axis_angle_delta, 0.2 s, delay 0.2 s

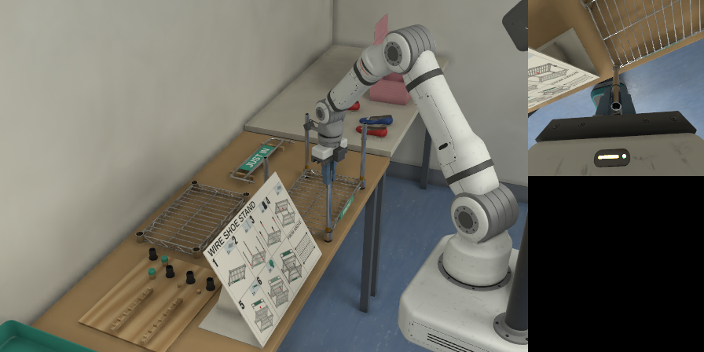R 560 -203 228, 0 0 -100, -18 -98 0, 16. Base. Camera -207 1218 1196, 50 -70 -51, -83 -56 -3

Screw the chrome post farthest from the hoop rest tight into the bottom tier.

position: 0.0 0.0 0.0; rotation: 0.00 0.00 1.00 13.0; gripper: 3.1
base: 0.0 0.0 0.0
